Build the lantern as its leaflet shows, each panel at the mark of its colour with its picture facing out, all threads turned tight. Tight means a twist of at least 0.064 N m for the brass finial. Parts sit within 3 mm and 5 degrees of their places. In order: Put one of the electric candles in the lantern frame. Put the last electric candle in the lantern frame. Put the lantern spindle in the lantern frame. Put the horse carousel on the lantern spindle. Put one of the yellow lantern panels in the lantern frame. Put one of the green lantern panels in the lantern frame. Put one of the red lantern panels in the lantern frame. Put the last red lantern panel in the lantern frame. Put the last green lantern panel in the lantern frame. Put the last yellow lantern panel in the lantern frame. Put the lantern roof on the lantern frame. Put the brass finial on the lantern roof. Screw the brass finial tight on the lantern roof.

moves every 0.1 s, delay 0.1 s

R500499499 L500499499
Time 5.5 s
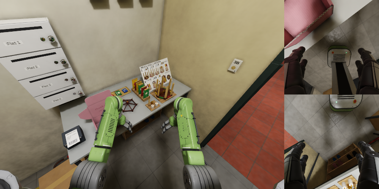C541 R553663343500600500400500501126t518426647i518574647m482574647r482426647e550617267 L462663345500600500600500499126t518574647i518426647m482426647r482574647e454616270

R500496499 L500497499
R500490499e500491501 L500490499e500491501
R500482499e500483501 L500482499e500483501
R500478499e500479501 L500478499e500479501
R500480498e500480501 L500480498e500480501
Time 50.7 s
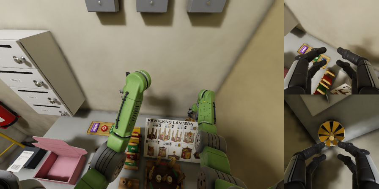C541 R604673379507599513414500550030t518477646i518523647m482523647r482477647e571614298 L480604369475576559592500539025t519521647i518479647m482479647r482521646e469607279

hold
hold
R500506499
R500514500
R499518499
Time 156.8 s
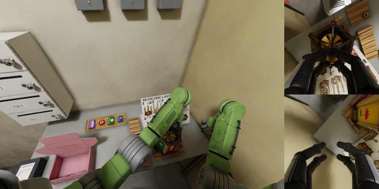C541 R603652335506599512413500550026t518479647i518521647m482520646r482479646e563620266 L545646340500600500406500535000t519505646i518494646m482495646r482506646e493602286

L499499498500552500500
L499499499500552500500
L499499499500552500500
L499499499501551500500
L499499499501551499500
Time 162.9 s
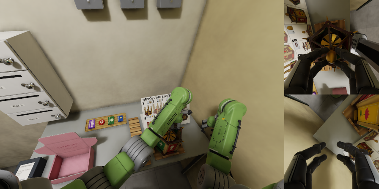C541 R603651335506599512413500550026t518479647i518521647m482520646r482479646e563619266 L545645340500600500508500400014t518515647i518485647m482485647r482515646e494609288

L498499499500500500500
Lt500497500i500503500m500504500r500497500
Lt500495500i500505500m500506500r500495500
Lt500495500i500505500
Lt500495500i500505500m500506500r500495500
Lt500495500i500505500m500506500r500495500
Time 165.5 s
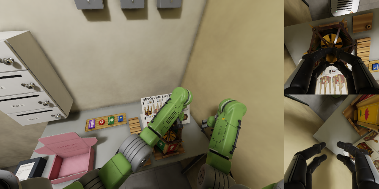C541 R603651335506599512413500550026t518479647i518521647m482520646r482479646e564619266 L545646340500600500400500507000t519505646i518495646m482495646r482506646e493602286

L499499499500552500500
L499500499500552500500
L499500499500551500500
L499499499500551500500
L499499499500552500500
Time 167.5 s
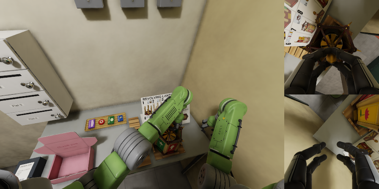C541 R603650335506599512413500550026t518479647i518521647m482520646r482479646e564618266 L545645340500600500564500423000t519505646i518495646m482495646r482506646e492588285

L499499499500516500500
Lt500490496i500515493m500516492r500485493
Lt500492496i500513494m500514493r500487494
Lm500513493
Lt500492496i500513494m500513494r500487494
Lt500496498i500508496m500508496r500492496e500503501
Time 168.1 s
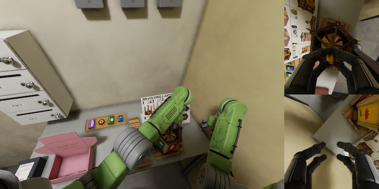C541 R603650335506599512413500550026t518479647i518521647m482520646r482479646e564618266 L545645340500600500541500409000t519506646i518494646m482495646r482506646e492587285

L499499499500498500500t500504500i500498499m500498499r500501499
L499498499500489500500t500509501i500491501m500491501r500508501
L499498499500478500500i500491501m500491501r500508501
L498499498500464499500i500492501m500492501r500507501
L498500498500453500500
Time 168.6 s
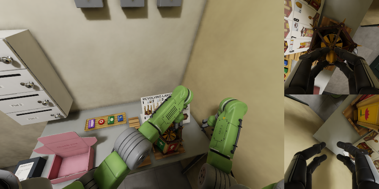C541 R603650335507599512413500550026t518479647i518521647m482520646r482479646e564618266 L545644340500600500562500422011t519514647i518487646m482487647r482513647e492588285

L498500499500449500500i500499500
L499498499501448500500
L499499498500448500500m500500499
L499500499500448500500
L499500499500449500500
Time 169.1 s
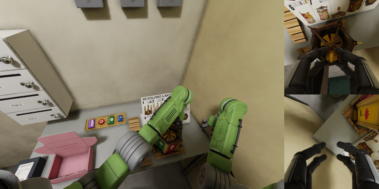C541 R603650335507599512413500550026t518479647i518521647m482520646r482479646e564618266 L545644340500600500600500508014t519515647i518485646m482485647r482515647e492594285

L499499499500449500500
L499499499500448500500
L498499498500448500500
L498499498500448500500
L499500499500449500500
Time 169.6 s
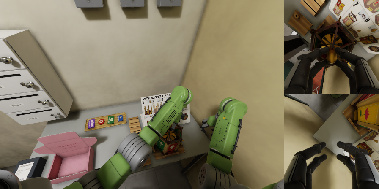C541 R603650335507599512413500550026t518479647i518521647m482520646r482479646e564618266 L545644340500600500548500588014t519515647i518485646m482485646r482515647e493600286

L499499499500449500500
L499499499500448500500
L499500499500448500500e502503502
L499499498500448500500e501498501
L499499498500449500500
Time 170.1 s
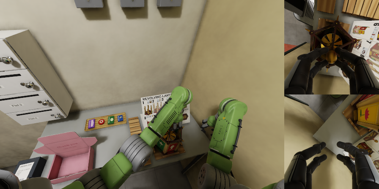C541 R603650335506599512413500550026t518479647i518521647m482520646r482479646e563618266 L545644340500600500453500588014t519515647i518485646m482485646r482515647e494605287

L498500499500449500500e501501502
L498499499500448500500e500498502
L499499499500448500500e500499502
L499499499500449500500e501501502
L499498499500449500500e500500502
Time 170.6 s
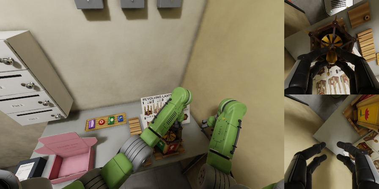C541 R603651335506599512413500550026t518479647i518521647m482520646r482479646e563618266 L545645340500600500400500509014t519515647i518485646m482485646r482515647e494605287

L498499499501448500500e500499500
L498499499501448500500e499500501
L499499498500448499500e500500502
L499499498500448499500e500499502
L498499499500449500500
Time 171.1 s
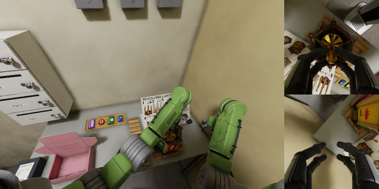C541 R603651335506599512413500550026t518479647i518521647m482520646r482479646e563619266 L545645340500600500438500422014t519515647i518485646m482485646r482515647e494605287

L498500499500450500500
L499499499500459500500
L499499499500471500500
L499499498501484500500
hold
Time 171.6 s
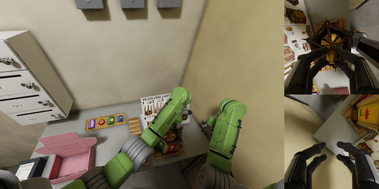C541 R603651335506599512413500550026t518479647i518521647m482520646r482479646e563619266 L545645340500600500507500400014t519515647i518485646m482485646r482515647e494608288

hold
hold
Lt500497500i500502500m500502501r500497500
Lt500495500i500505500m500504501r500495500
Lt500495500m500504500r500495500
L499499499t500494500i500505500m500506500r500495500
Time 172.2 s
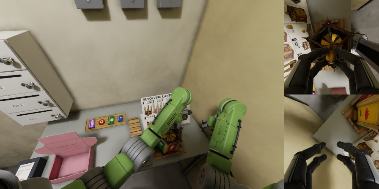C541 R603651335506599512413500550026t518479647i518521647m482520646r482479646e563619266 L545645340500600500509500400010t519512647i518487647m482486647r482513647e494608288

Lt500495500i500505500m500506500r500495500
Lt500495500i500505500m500505500r500494500
Lt499499500i500505500m500505500r500499500
Lt499495497i500507496m500508496r500492496
Lt500490494i500514492m500515492r500485492
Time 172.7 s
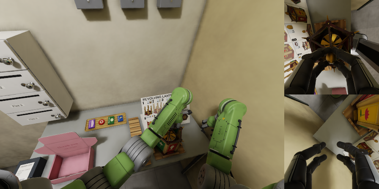C541 R603651335506599512413500550026t518479647i518521647m482520646r482479646e563619266 L545645340500600500509500400000t519506647i518492647m482492648r482508648e495608288

Lt500486492i500519489m500520489r500480489
Li500518491m500518490
L499499499
L498500499500502500500
L498500499500511500500
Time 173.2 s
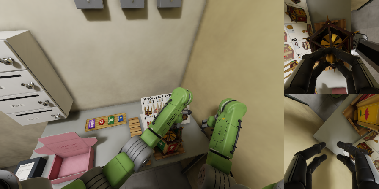C541 R603651335506599512413500550026t518479647i518521647m482520646r482479646e563619266 L545645340500600500509500400000t519505646i518494646m482494646r482505646e495608288

L499500499500522500500
L499499499500536500500
L498499498500547500500
L498499499500551500500
L499499499500552500500
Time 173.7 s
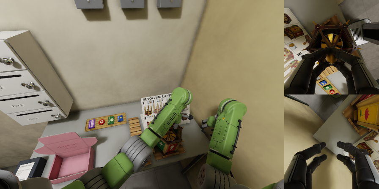C541 R603651335506599512413500550026t518479647i518521647m482520646r482479646e563619266 L545646340500600500457500410000t519505646i518494646m482495646r482506646e494607287

L499499499500552500500
L499499499500551500500
L498499499500552500500
L498499499500552500500
L499499499500552500500
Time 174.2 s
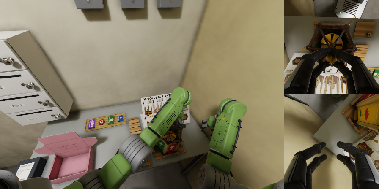C541 R603651335506599512413500550026t518479647i518521647m482520646r482479646e563619266 L545646340500600500401500486000t519505646i518494646m482495646r482506646e493603286

L499499499500552500500
L499499499500551500500
L499499499500551500500
L499499499500552500500
L499499499500552500500
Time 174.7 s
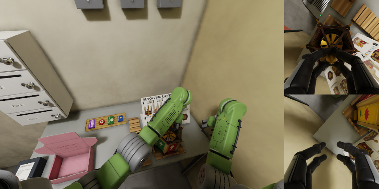C541 R603651335506599512413500550026t518479647i518521647m482520646r482479646e563619266 L545646340500600500434500575000t519505646i518494646m482495646r482505645e492598286

L499499499500552499500
L499499499500552499500e500498500
L499499499501552500500
L499499499501551500500e501498500
L499499499500551500500e501500501
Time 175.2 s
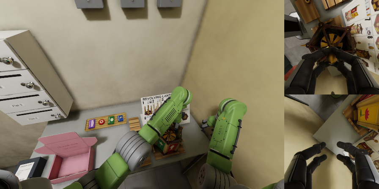C541 R603651335507599512413500550026t518479647i518521647m482520646r482479646e564618266 L545645341500600500527500596000t519504645i518494646m482495646r482505645e492594285

L499499499500552500500
Re501499501 L499499499500552500500e500501501
L498499499500552499500
Re501499501 L499499499500552499500e500501500
Re501498501 L499499499501552500500e501502500
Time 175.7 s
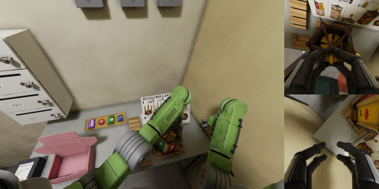C541 R603650335506599512413500550026t518479647i518521647m482520646r482479646e563617266 L545644340500600499595500531000t519505645i518494646m482495646r482505645e492593285

L499499498501552500500
L499499499500552500500
L499499499500552500500
L498498499500550499500
L498498499500541499500
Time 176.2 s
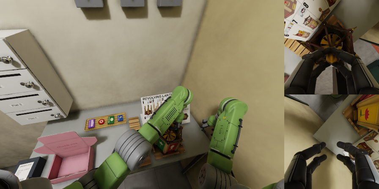C541 R603650335507599512413500550026t518479647i518521647m482520646r482479646e563617266 L545644340500600500578500437000t519505645i518494646m482495646r482505645e492591285

L499499499500529500500
L499499499500515500500
L499499498500505500500
hold
hold
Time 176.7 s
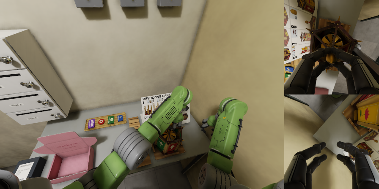C541 R603650335506599512413500550026t518479647i518521647m482520646r482479646e563617266 L545644340500600500541500409000t519505645i518494646m482495646r482505645e491588285

L499498499i500517491r500483491
L499497499500498500500t499496497i500509495m500509495r500491495e501504501
L498498499500489500500t500510500i500493499m500493499r500507499
L498499499500478500500t500519501i500482501m500482501r500518501
L499498499500465500500t500518502i500481502m500481502r500518502
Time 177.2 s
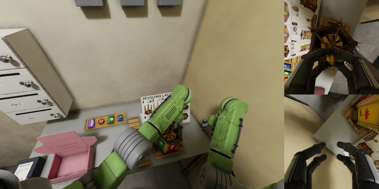C541 R603649335506599512413500550026t518479647i518521647m482520646r482479646e563616266 L545643340500600500552500414002t519510645i518492644m482492645r482508645e492589285

L499499498500455500500t500512501r500517502
L499500497500451500500r500507500
L498500497500450500500t500501500m500498500r500502500
L499499496500450500500
L500499495500449500500
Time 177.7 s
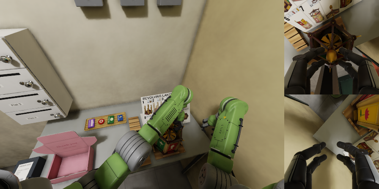C541 R603649335506599512413500550026t518479647i518521647m482520646r482479646e563616266 L545643340500600500599500484034t519525647i518475647m482475647r482526647e492594285

L502500494500449500500
L503499495500450500500
L505499497500450500500
L506499499500450500500
L506499501500450500500
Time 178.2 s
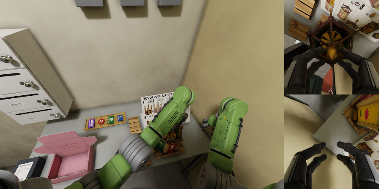C541 R603649335507599512413500550026t518479647i518521647m482520646r482479646e564616266 L547643338500600500569500572034t519525647i518475647m482475647r482525647e494600285

L505499503500452500500
L503499503500460500500
L500499503500472500500
L499499501500485500500
hold
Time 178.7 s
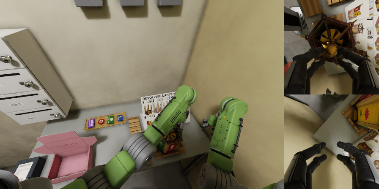C541 R603649335507599512413500550026t518479647i518521647m482520646r482479646e563616266 L550643340500600500504500600034t519525647i518475647m482475647r482525647e497602288

hold
Lt500497500i500503500m500503500r500497500
Lt500491500i500509500m500505500r500492500
Lt500494500i500505500m500505500r500490500
Lt500494500i500506500m500505500r500495500
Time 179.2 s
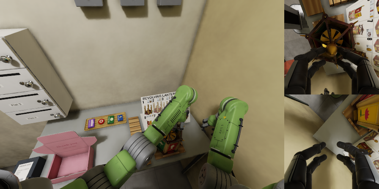C541 R603649335506599512413500550026t518479647i518521647m482520646r482479646e563616266 L550643340500600500502500600025t519520647i518479647m482478647r482521647e497602288

Lt500500499i500501500m500505500r500495500
Lt500498499i500503499m500501500r500499500
Lt500490497i500514495m500511496r500488496
Lt500482493i500525489m500521490r500478489
L498499499t500477489i500532484m500528485r500472484
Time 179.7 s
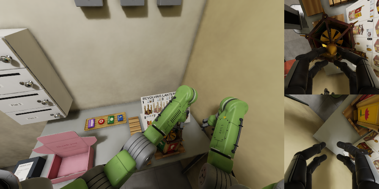C541 R603649335506599512413500550026t518479647i518521647m482520646r482479646e563616266 L550643340500600500503500600022t519518647i518481647m482487645r482510645e497602288

L498499499t500479491i500530486m500517491r500483491
L498500499500501500500i500528487m500515493r500486493
L499500497500506500500t500481493i500528488m500514494
L499499496500513500500t500482493i500527488m500513494r500487494
L498499495500521500500t499483493i500526489m500512494r500488494
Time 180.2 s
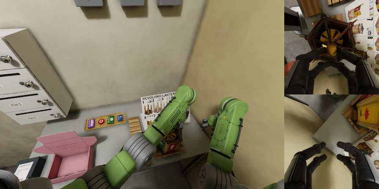C541 R603649335506599512413500550026t518479647i518521647m482520646r482479646e563616266 L550643340500600500509500600019t519517647i518481646m482493642r482504642e497602288

L497499494500527500500t499484493i500524490m500510495r500490495
L497499494500529499500t500486494i500522491m500508496r500492496
L497500495500529499500t500486495i500521492m500507497r500493497
L496500495500530500500t500487495i500520493
L495499495500530500500m500506497r500494497
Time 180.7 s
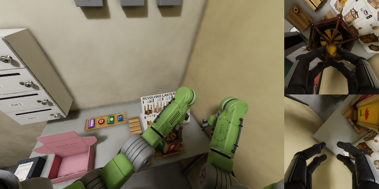C541 R603649335506599512413500550026t518479647i518521647m482520646r482479646e563616266 L549643338501600500558500582020t518517647i518481646m482493643r482504642e495601286

L495500496500529500500t500487495i500519493
L495500496500529500500t500488495m500505498r500495498
L494500496500530500500i500518494
L494500497500529500500
L495500498500523500500
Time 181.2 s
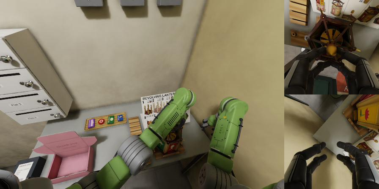C541 R603649335506599512413500550026t518479647i518521647m482520646r482479646e563616266 L547643336500600500593500537020t519517647i518481647m482492643r482505643e493599284

L496500498500516500500
L497500499500509500500
Le500495500
hold
hold
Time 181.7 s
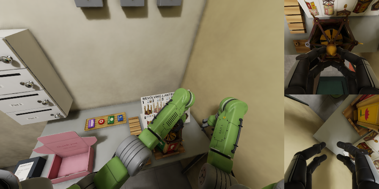C541 R603649335507599512413500550026t518479647i518521647m482520646r482479646e563617266 L546644336500600500598500517020t519517646i518481647m482492643r482505643e492598283

L498500499500504500500
L497500499500509500500
L497499499500511500500
L497499499500510500500
L498500499500506500500
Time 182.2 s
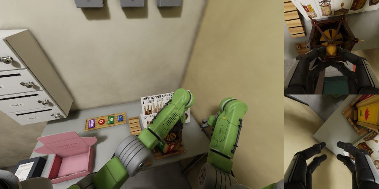C541 R603650335506599512413500550026t518479647i518521647m482520646r482479646e563617266 L545644336500600500600500505020t519517646i518481647m482492643r482505643e491597283

L498500499
hold
hold
L498500499500505500500i500519493
L497500499500509500500
L497499499500510499500
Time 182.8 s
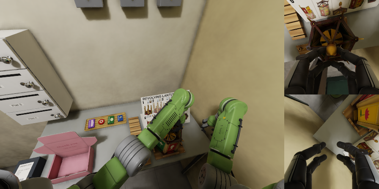C541 R603650335506599512413500550026t518479647i518521647m482520646r482479646e563617266 L545644336500600500600500499020t519517646i518481647m482492643r482505643e491597283

L497499499500510499500
L498500500500507500500
hold
hold
L499500499t499487495i500519492m500507497r500494497
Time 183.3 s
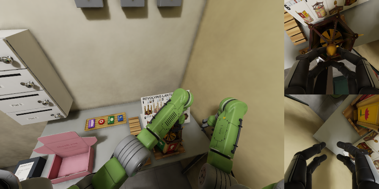C541 R603650335507599512413500550026t518479647i518521647m482520646r482479646e564617266 L545644336500600500599500487020t520517646i518481647m482492643r482505643e491597283

Lt499490497i500515495m500505498r500495498
Lt500497499i500505498m500502499r500498499
Lt500501500i500499500m500499500r500501500
Lt500501500i500499500m500498500
Lt500502500i500499500m500498500r500502500
Lt500502500i500498500m500498500r500503500
Lt499506500i500495500m500492501r500509501
Lt499506499i500493499m500487502r500515502
Lt499504500i500496500m500488503r500515503
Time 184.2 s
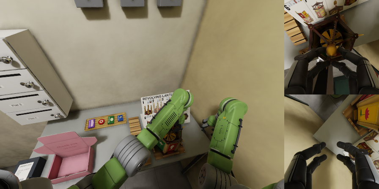C541 R603650335506599512413500550026t518479647i518521647m482520646r482479646e563617266 L544644336500600500599500486029t520522647i518477647m482488643r482509643e491597282

Li500499500m500491502r500511502
L499497499
L499491499m500497501r500503501
L498483499r500502501
L495474498501499500500
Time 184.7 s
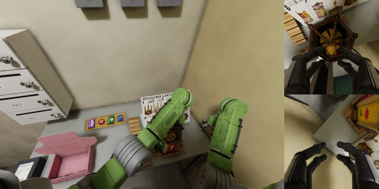C541 R603650335506599512413500550026t518479647i518521647m482520646r482479646e563617266 L545643336500600500599500486036t519526647i518474647m482475646r482524646e491596282

L490471497500497500500
L478480496500494500500
L465492495500491500500
L456503494499488500500
Re501499501 L451510493499487501500e472518487
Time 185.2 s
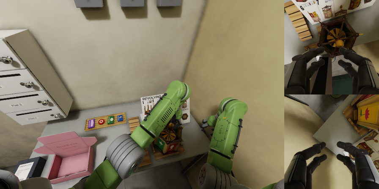C541 R603650335506599512413500550026t518479647i518521647m482520646r482479646e563617266 L535632335501600501600499495036t519526647i518474647m482474647r482526647e484591279

L450514493499486501500
L451515493499486501500
L455513494500487501500
L460513494500488501500
L470510495499491501500
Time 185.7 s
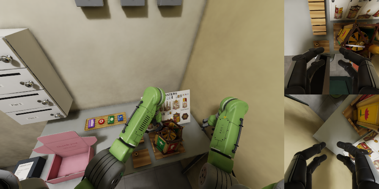C541 R604649335506599512413500550026t518479647i518521647m482520646r482479646e564616266 L511638332501600501598498520036t519526647i518474647m482474647r482526647e469602270

L480507497499494501500
L490504498
hold
hold
hold
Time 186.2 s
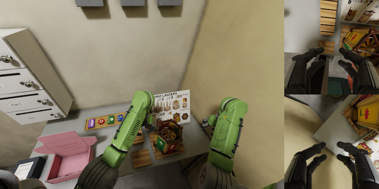C541 R604649335506599512413500550026t518479647i518521647m482520646r482479646e564616266 L501641330501600500596499529036t519526647i518474647m482474647r482526647e465606267

hold
hold
hold
hold
hold
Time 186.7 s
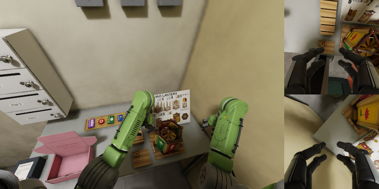C541 R604649335507599512413500550026t518479647i518521647m482520646r482479646e564616266 L501641330500600500596499529036t519526647i518474647m482474647r482526647e465606267

hold
hold
hold
hold
hold
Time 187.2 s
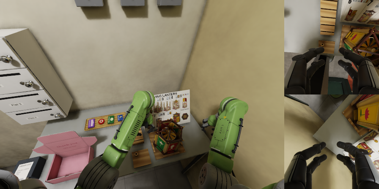C541 R604649335507599512413500550026t518479647i518521647m482520646r482479646e564616266 L501641330500600500596500529036t519526647i518474647m482474647r482526647e465606267

done
